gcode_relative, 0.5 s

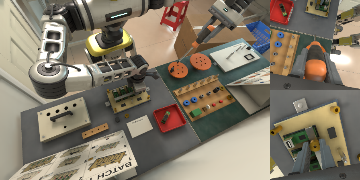R 336 -28 844, 0 0 -100, 98 -19 0, 20. L 350 271 1086, -4 -49 -87, -100 8 0, 29. Base. Camera 607 -212 1451, -40 26 -88, 48 88 5

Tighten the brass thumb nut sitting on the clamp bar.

T1 G91 G1 X0.0 Y0.0 Z0.0 A0.0 B0.0 C-49.6 S0.4
T2 G91 G1 X0.0 Y0.0 Z0.0 A0.0 B0.0 C0.0 S1.3
